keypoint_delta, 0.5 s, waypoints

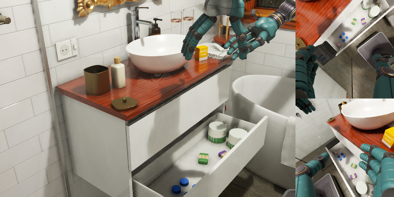R 444 497 1545, -79 49 -37, -26 29 92, 110, tips 0 -71 232, 37 67 234, 0 68 234, -37 68 234. L 259 397 1225, -12 99 3, 99 12 12, 202, tips 0 119 232, 37 -117 235, 0 -117 235, -37 -117 235. Camera 1104, -1 44 90, 100 3 0

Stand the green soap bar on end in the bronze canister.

R461595428513566526621594522t500500500i500501500m500500500r500500500 L456497486530477505526527513t500500500i500500500m500500500r500500500
